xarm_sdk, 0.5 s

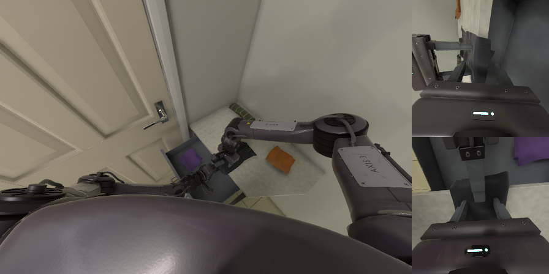R 440 -54 814, 0 0 -100, 71 71 0, 60. L 412 -24 792, 66 -66 -34, -24 24 -94, 66. Base. Head 9 57. Camera 124 11 1530, 53 8 -84, 15 -99 0
right.set_servo_cartesian([440.4, -53.5, 813.7, -179.8, 0.1, 134.9])
right.set_gripper_position(466)
left.set_servo_cartesian([412.0, -23.5, 792.1, -110.0, 0.0, -135.0])
left.set_gripper_position(513)
base.move(0.0, 0.0, 0.0)
head.move(8.7, 57.2)

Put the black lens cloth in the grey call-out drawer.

right.set_servo_cartesian([440.4, -53.5, 813.1, -179.7, 0.1, 134.9])
left.set_servo_cartesian([415.9, -27.2, 793.6, -109.8, 0.3, -135.1])
left.set_gripper_position(382)
